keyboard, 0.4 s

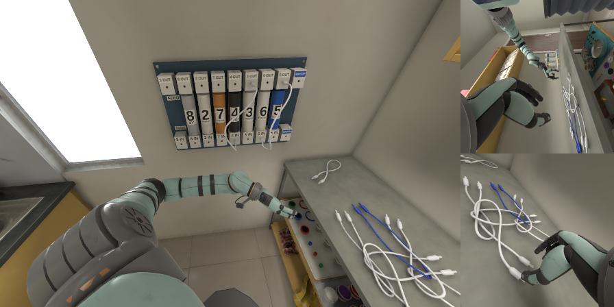R 527 563 -2, -7 99 15, 86 -1 51, 27, tips 13 12 104, 13 66 106, 6 37 62. L 192 481 301, 82 56 5, -36 45 81, 25, tips 13 -20 104, 18 -59 105, 4 -58 105. Base. Head 40 36. Camera 1509, -1 60 80, 100 2 0

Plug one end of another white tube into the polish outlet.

R> d1 f10 s5 e2 j1 x1 thumb 0 1 0 index 0 -1 0
